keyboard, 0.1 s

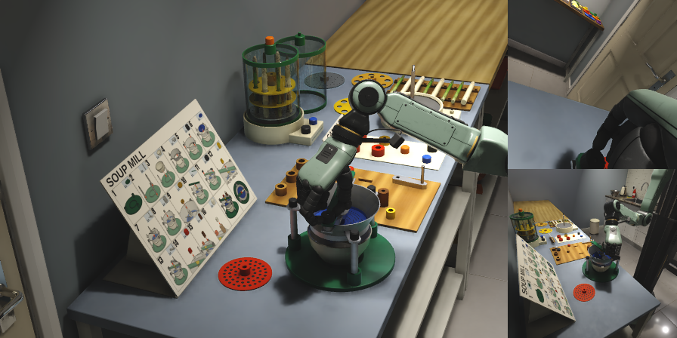R 96 892 1356, -3 100 -2, -79 -3 -61, 16, tips 23 32 129, 23 80 130, 8 52 90, -14 48 80. Base. Camera 1059, -3 49 87, 100 6 0

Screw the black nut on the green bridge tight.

> q8
